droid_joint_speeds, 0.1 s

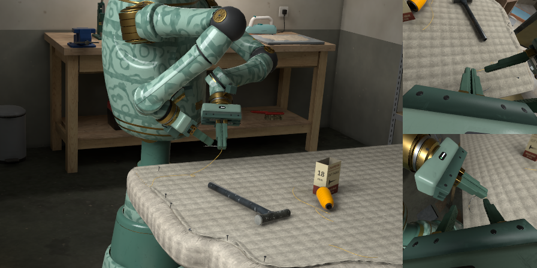R joints 105 13 144 139 -33 -120 19, 289 -278 159, 55 61 -57, 74 -68 -1, 60. L joints 68 -12 -99 90 -167 64 36, 343 -269 145, 31 -64 -70, -90 -44 1, 1. Torso joints 493. Camera 916 -1975 705, -33 90 -28, 93 36 6

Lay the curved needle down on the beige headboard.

[0.26, 0.22, -0.76, 0.12, -0.58, -0.29, 0.11, 0.45, 0.04, 0.10, 0.11, -0.06, 0.23, -0.27, -0.18, 0.96, 0.000]
